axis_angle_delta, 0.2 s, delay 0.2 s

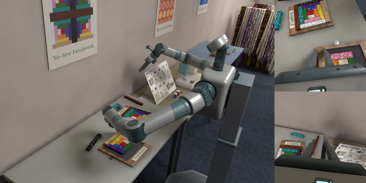R 695 -237 313, 57 0 -82, -1 -100 0, 45. L 571 285 48, -3 -52 -85, -100 6 0, 26. Base. Camera -167 1520 1106, 40 -79 -46, -87 -48 7

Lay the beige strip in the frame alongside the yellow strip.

right position: 0.0 0.0 0.0
left position: -0.1 -0.1 -1.0; rotation: 0.53 -0.24 0.81 0.1; gripper: 2.1
base: 0.0 0.0 0.0
